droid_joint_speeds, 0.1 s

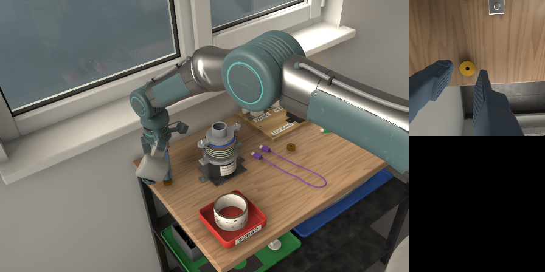R joints -11 76 48 0 56 -57, 753 142 53, -1 -1 -100, -93 37 1, 35. Torso joints 257. Camera 25 460 783, 67 -42 -61, -58 -81 -8

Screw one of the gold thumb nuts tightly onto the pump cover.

[0.02, 0.03, -0.06, 0.04, 0.07, -0.02, 0.61, 0.000]
